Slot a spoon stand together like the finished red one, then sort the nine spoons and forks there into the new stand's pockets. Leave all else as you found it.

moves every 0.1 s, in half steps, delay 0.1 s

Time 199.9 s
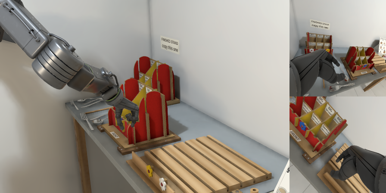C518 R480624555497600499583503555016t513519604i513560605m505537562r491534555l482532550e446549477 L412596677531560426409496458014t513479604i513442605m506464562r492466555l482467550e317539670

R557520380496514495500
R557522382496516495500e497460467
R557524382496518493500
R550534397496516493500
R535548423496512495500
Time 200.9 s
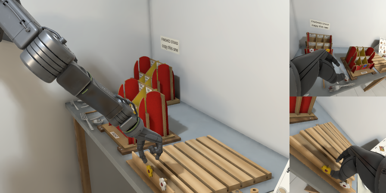C518 R498636521502600495591500542016t513519604i513560605m505537562r491534555l482532550e443542468 L412596677531560426409496458014t513479604i513442605m506464562r492466555l482467550e317539670

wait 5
R496498501
hold
R498500501
hold
hold
hold
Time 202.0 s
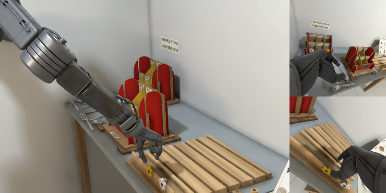C518 R498636522502600495591500542016t513519604i513560605m505537562r491534555l482532550e443542468 L412596677531560426409496458014t513479604i513442605m506464562r492466555l482467550e317539670

R497514499
R496532501500502500500
R496542499
R496538501
R497524499
hold
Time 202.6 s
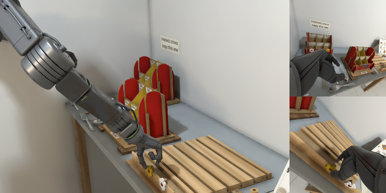C518 R498642522502600495591500541016t513519604i513560605m505537562r491534555l482532550e442547471 L412596677531560426409496458014t513479604i513442605m506464562r492466555l482467550e317539670

hold
R498500501t500501500i500498500
Rt500504500i500496500
hold
Ri500496500
Rt500503500i500496500
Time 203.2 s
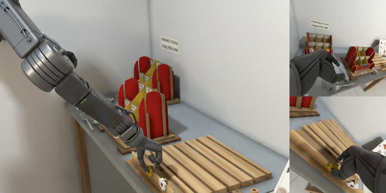C518 R497644522502600495591500541012t513522604i513557605m505537562r491534555l482532550e441548472 L412596677531560426409496458014t513479604i513442605m506464562r492466555l482467550e317539670

Ri500496500
Rt500503500i500495500
Rt500503500i500495500
Ri500495500
Rt500499500i500499499
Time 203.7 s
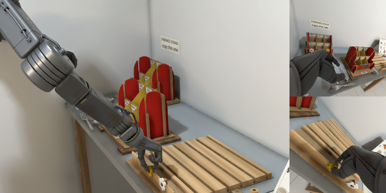C518 R497644522502600495591500541006t513525604i513551606m505537562r491534555l482532550e441548472 L412596677531560426409496458014t513479604i513442605m506464562r492466555l482467550e317539670

Rt500504499i501495498
Rt501509498i502491497m500500498r500500498l500501498
Rt501512496i502489496m500500497l501500498
Rt501511497r500500497
Rt500511496i501489496m500500497l501500498
